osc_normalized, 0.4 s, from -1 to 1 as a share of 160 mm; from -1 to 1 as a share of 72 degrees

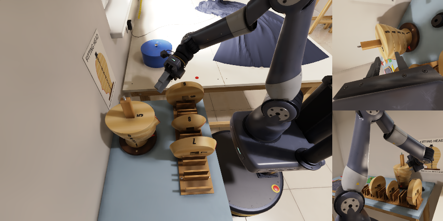R 511 -93 186, 62 65 -44, -13 -47 -88, 43. Base. Camera 489 367 627, 0 -62 -79, -100 4 -3

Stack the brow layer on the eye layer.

[-0.198, -0.095, 0.030, -0.219, 0.004, 0.027, 0.26, 0.000, 0.000, 0.000]
